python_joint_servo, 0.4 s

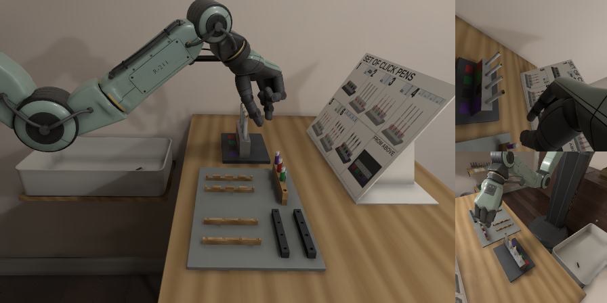R joints -6 36 90 10 -82 -35, 789 112 972, 25 -16 -95, 77 63 10, 9, tips 19 37 148, 21 76 150, 8 53 89, -14 48 80. Torso joints 604. Camera 544 -578 1225, 20 88 -43, 98 -21 3
arm.servo_j([-0.102, 0.634, 1.567, 0.181, -1.427, -0.615])
arm.gripper.move(0.009)
arm.move_thumb(0.019, 0.037, 0.148)
arm.move_index(0.021, 0.076, 0.150)
arm.move_middle(0.008, 0.053, 0.089)
arm.move_ring(-0.014, 0.048, 0.080)
torso.move(0.604)

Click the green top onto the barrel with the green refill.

arm.servo_j([0.040, 0.680, 1.436, 0.482, -1.470, -0.981])
arm.move_index(0.021, 0.077, 0.150)
